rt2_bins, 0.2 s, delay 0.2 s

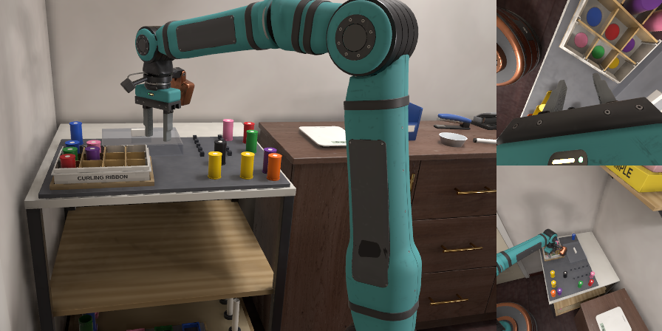R 672 236 127, 0 0 -100, 86 50 0, 50. Camera -419 592 481, 81 -47 -35, -48 -88 6

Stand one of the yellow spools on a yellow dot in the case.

0 114 98 127 128 128 128 139
